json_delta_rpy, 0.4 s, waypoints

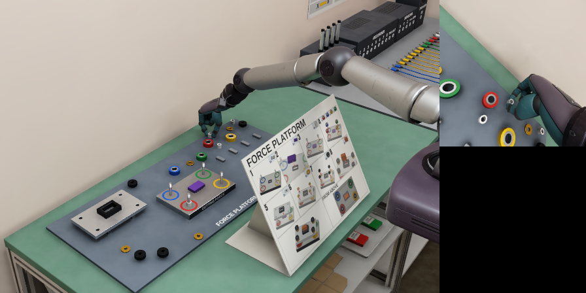R 826 -89 24, 0 0 -100, 99 17 0, 0, tips 15 37 124, 16 60 125, 6 44 70, -10 40 62, -21 39 56. Base. Camera -165 1119 951, 52 -67 -53, -78 -62 1

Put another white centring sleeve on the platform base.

{"arm": {"position": {"x": -2.1, "y": 4.1, "z": 35.8}, "grip": 0.01, "thumb": {"thumb_x": 1.3, "thumb_y": 12.5, "thumb_z": -4.4}, "index": {"index_x": 2.1, "index_y": -13.5, "index_z": -4.6}, "middle": {"middle_x": 0.0, "middle_y": 0.1, "middle_z": -4.0}, "ring": {"ring_x": 0.0, "ring_y": 1.0, "ring_z": -4.1}, "little": {"little_x": -0.1, "little_y": 0.5, "little_z": -3.2}}}
